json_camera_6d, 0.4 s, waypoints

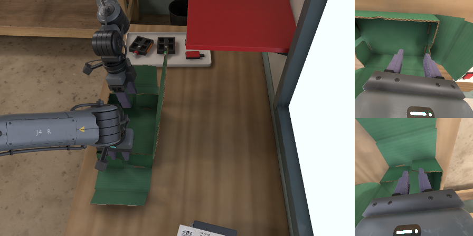R -164 105 1026, 0 49 87, -100 -5 3, 27. L -153 -66 1130, 18 67 72, 18 -75 64, 53. Base. Camera 937, 0 -64 -77
{"right": {"position": [-0.164, 0.105, 1.026], "rotation": [-0.056, 0.872, -0.486, -0.998, -0.047, 0.030], "gripper": 0.027}, "left": {"position": [-0.153, -0.066, 1.130], "rotation": [-0.965, -0.015, 0.260, 0.184, -0.747, 0.639], "gripper": 0.053}, "base": [0.000, 0.000, 0.000]}

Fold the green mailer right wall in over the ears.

{"right": {"position": [-0.164, 0.108, 1.033], "rotation": [-0.059, 0.872, -0.485, -0.998, -0.047, 0.037], "gripper": 0.026}, "left": {"position": [-0.148, -0.104, 1.159], "rotation": [-0.983, 0.063, 0.173, 0.062, -0.773, 0.632], "gripper": 0.033}, "base": [0.000, 0.000, 0.000]}
